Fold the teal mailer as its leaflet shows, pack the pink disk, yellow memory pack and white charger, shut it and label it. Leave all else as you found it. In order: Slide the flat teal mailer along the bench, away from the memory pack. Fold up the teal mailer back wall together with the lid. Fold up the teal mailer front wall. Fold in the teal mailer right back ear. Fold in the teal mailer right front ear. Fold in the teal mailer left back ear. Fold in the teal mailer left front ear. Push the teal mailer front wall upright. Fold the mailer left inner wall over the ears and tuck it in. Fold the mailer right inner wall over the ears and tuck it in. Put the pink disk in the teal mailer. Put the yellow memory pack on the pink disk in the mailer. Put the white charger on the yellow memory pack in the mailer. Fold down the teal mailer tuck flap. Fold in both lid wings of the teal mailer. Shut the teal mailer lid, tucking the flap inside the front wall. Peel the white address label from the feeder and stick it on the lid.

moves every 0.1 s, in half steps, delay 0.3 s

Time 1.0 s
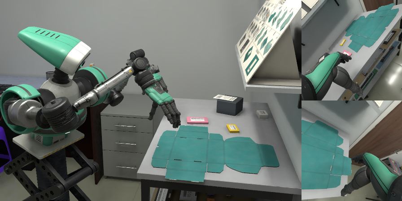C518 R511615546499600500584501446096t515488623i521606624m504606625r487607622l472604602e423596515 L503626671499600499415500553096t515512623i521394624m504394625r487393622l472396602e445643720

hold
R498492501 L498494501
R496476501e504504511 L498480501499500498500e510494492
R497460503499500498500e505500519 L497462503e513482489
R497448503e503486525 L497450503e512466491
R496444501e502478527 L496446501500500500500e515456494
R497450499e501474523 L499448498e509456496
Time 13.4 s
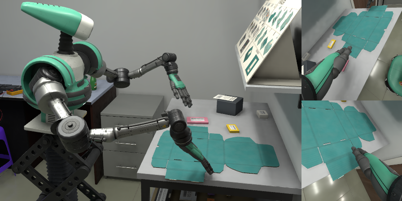C518 R526650514470595501587527540030t555604575i527643597m505653602r483645597l461621588e438608500 L528631658470595504431475568030t556396574i527356597m504347602r483355597l461379588e462615712

L507490480504504499500
R498500501 L502496493
hold
hold
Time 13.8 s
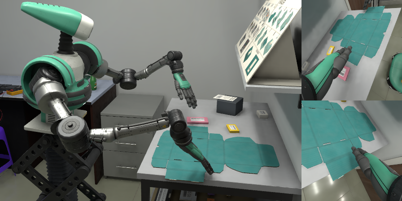C518 R526650514470595501587527540030t555604575i527643597m505653602r483645597l461621588e438608500 L531628650471595510435472570030t556396574i527356597m504347602r483355597l461379588e469614704

L537530485
L573560471
L578572469499500498500
L566568476
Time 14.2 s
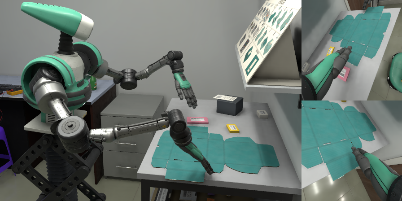C518 R526650514470595501587527540030t555604575i527643597m505653602r483645597l461621588e438608500 L534630649471595510435472571030t556396574i527356597m504347602r483355597l461379588e470614702

L552564486
L539558491
L522534496
hold
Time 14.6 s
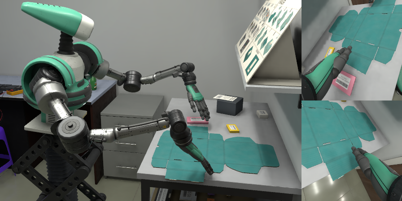C518 R526650514469595501587527540030t555604575i527643597m505653602r483645597l461621588e438608500 L547643644471595510435472571030t556396574i527356597m504347602r483355597l461379588e475614694

L500500500
hold
R500502500 L500502500
R504512500 L506514500
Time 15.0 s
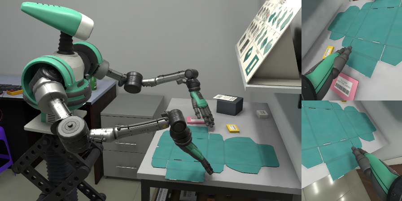C518 R526650514470595501587527540030t555604575i527643597m505653602r483645597l461621588e438608500 L551650643471595510435473571030t556396574i527356597m504347602r483355597l461379588e476615690

R506524500 L508526499
R504528500 L506528498
R502522499 L502524499l500501500
R498512501 L500514500
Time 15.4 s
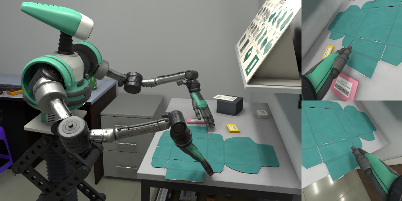C518 R527653514469595501587527540030t555604575i527643597m505653602r483645597l461621588e438608501 L552653643472595510435473571030t556396574i527356597m504347602r483355597l461379588e476615689

R498506501m499499501
Ll499496495
Lm500501502
R498502501m499498502 L498502501
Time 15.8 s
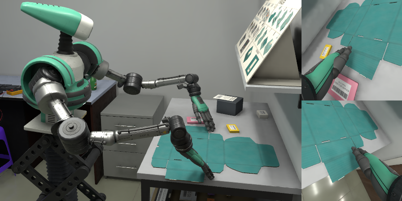C518 R527656514470595502588527540030t555604575i527643597m505655600r483645597l461621588e438609501 L552656643472596510434474571030t556396574i527356597m505346601r483355597l461381590e476616689

R482502503m499498502 L483500505m499502502
R464502508m499498503 L466500507m499501501
R448500510m500497504 L451500511
R438500512 L440500511m500503503
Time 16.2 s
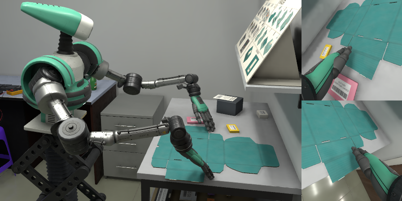C518 R526656515471596502588526540030t555604575i527643597m504655600r483645597l461621588e437610500 L551656643473596510434474571031t556396574i527356597m504345600r483355597l461379588e475617690

R436500512m501496505 L436500512m501503503
R436502512 L438500512m501503504
R436502512 L439502513m501503503
R436502512m501496504 L441500513m501503504
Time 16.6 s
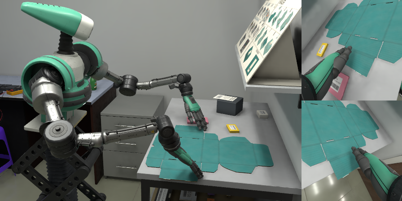C518 R514656517471596501588526540030t555604575i527643597m503655600r483645597l461621588e425609494 L540656645473596510434474571030t556396574i527356597m504346601r483355597l461379588e467622699

R440502511 L444500511501502504500
R446502510m501496504 L450502509m500503504
R452502510500500504500m501496504 L456502509m500503503
R456502509 L458502508m500502502
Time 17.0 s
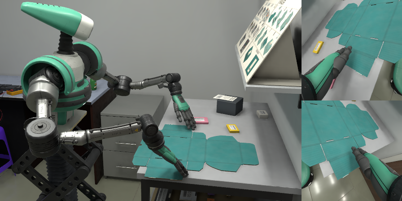C518 R501656519471596502588526540030t555604575i527643597m504654601r483645597l461621588e413604489 L527655648473596510434474571030t556396574i527356597m504346601r483355597l461379588e459624707

R456502509 L460502507m501503503
R460502507m501496505 L464500506m501504504
R478494504m501495505 L483492505
R494482500 L498482501
